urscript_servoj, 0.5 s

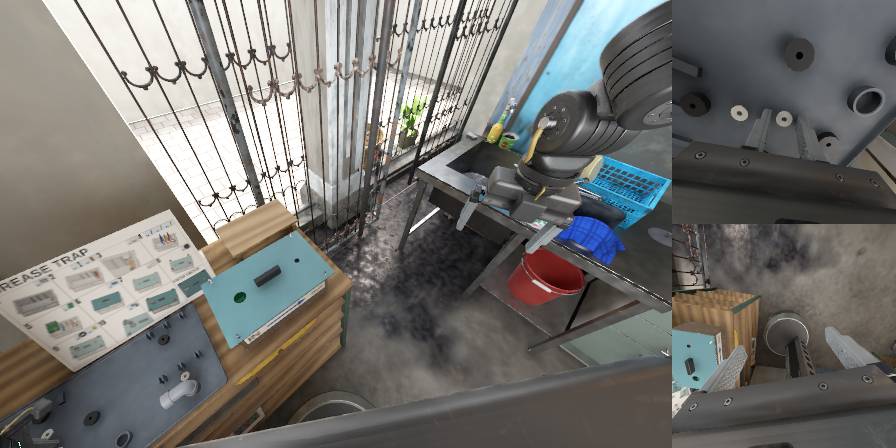R joints 145 54 -126 139 -75 28 -156, 358 -350 431, 0 0 -100, -58 -81 0, 110. L joints 56 87 -124 93 -22 -4 -133, 189 640 16, 0 0 -100, -73 -69 0, 35. Torso joints 894. Base. Camera 128 -11 768, 66 -10 -74, -15 -99 0
servoj([2.5300, 0.9443, -2.1989, 2.4240, -1.3067, 0.4875, -2.7185]) # right
rq_move(0) # right
servoj([0.9753, 1.5136, -2.1621, 1.6173, -0.3816, -0.0737, -2.3174]) # left
rq_move(175) # left
set_torso([0.894])
set_base([0.000, 0.000, 0.0000])

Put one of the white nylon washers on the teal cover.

servoj([0.9759, 1.5124, -2.1642, 1.6158, -0.3797, -0.0729, -2.3170]) # left
rq_move(204) # left
set_base([0.000, 0.000, 0.0003])
